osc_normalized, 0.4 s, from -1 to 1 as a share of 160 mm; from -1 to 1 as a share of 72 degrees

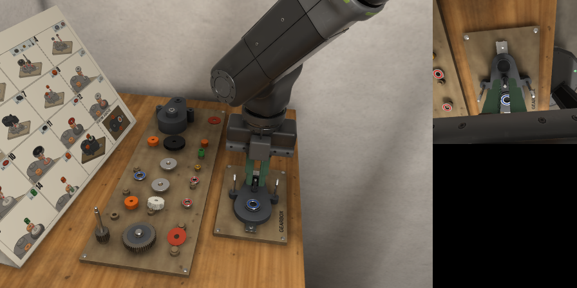R 487 19 45, 0 0 -100, -67 -74 0, 11. Camera 128 360 498, 65 -45 -61, -56 -83 2

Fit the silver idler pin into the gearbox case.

[-0.006, -0.001, 0.057, 0.000, 0.000, 0.000, 0.79]
